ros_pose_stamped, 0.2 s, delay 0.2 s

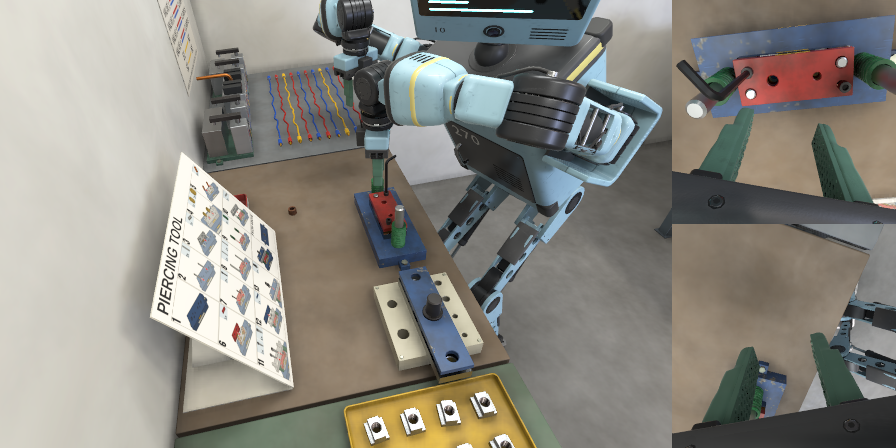R 315 -266 217, 1 0 -100, -99 -16 -1, 44. L 430 -14 161, -2 0 -100, 65 76 -1, 49. Camera 885 596 681, -36 -66 -66, -85 53 -7
right_pose: {position: {x: 0.3151, y: -0.2664, z: 0.2170}, orientation: {x: -0.761, y: 0.649, z: -0.002, w: 0.005}}
right_gripper: {position: 0.0436}
left_pose: {position: {x: 0.4304, y: -0.0139, z: 0.1612}, orientation: {x: -0.344, y: -0.939, z: 0.001, w: 0.008}}
left_gripper: {position: 0.0493}

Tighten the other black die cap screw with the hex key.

right_pose: {position: {x: 0.3148, y: -0.2664, z: 0.2172}, orientation: {x: -0.760, y: 0.650, z: -0.002, w: 0.004}}
left_pose: {position: {x: 0.3941, y: -0.0341, z: 0.1610}, orientation: {x: -0.237, y: -0.971, z: 0.002, w: 0.007}}
